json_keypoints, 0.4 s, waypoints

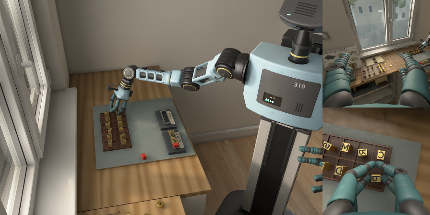R 146 -788 51, 38 -24 -89, -53 -84 0, 0, tips 19 -8 131, 19 6 132, -19 18 131, -19 -19 131. L 405 151 378, 47 -88 -7, -88 -46 -15, 112, tips 19 66 131, 19 -66 131, -19 -66 131, -19 66 131. Base. Camera 1164 156 1039, -68 -44 -58, -54 84 0
{"right": {"points": [100.0, -758.3, 158.0, 151.2, -779.1, 51.0, 140.5, -796.0, 51.1], "thumb": [18.6, -7.9, 131.3], "index": [18.6, 5.9, 131.6], "middle": [-18.6, 17.7, 131.2], "ring": [-18.6, -18.6, 131.1]}, "left": {"points": [348.3, 256.4, 386.5, 347.5, 120.7, 368.3, 462.8, 181.4, 387.5], "thumb": [18.6, 66.1, 131.0], "index": [18.6, -66.2, 131.0], "middle": [-18.6, -66.2, 131.0], "ring": [-18.6, 66.2, 131.0]}, "base": [0.0, 0.0, 0.000]}

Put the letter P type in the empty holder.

{"right": {"points": [99.9, -758.3, 164.0, 151.1, -779.1, 57.0, 140.4, -796.0, 57.0], "thumb": [18.6, -5.3, 129.3], "index": [18.6, -0.5, 128.3], "middle": [-18.6, 11.3, 128.7], "ring": [-18.6, -11.5, 128.9]}, "left": {"points": [348.2, 256.4, 386.4, 347.4, 120.7, 368.3, 462.7, 181.4, 387.5]}, "base": [0.0, 0.1, 0.000]}
